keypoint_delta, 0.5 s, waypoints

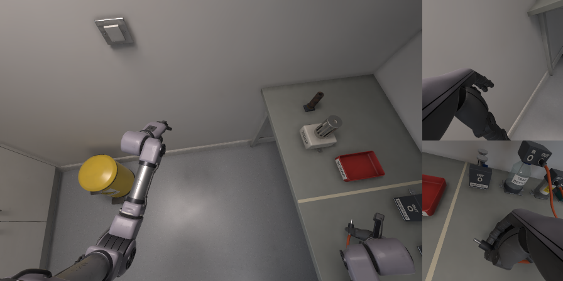R 483 734 -24, -19 93 31, 93 27 -26, 8, tips 15 35 124, 22 59 125, 5 57 125, -12 43 55, -28 40 51. L -208 783 338, 0 100 0, -24 0 -97, 96, tips 15 12 123, 26 -105 124, 5 -106 125, -16 -106 122, -40 -102 103. Base. Camera 827, 0 92 39, 100 0 0

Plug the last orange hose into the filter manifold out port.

R554507501508482537485484532t504529487i499483493m500487493r500500500l500500500 L500500500 B500500500
